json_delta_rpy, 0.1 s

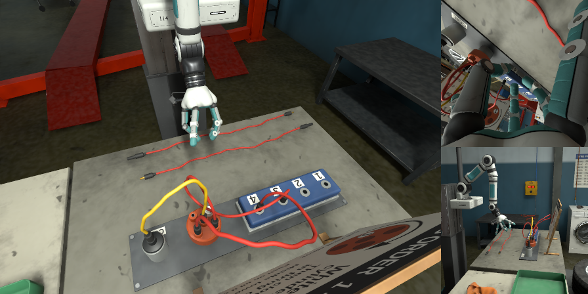R 482 -26 160, 54 -2 -84, 17 98 9, 32, tips 0 -24 147, 112 -37 129, 14 19 147, -14 19 147, -113 -37 129. Base. Camera 930 -163 637, -61 26 -75, 36 93 2

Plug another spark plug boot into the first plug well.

{"arm": {"position": {"x": -2.6, "y": 27.9, "z": -4.2}, "rotation": {"roll": 2.6, "pitch": 2.5, "yaw": -2.1}}}
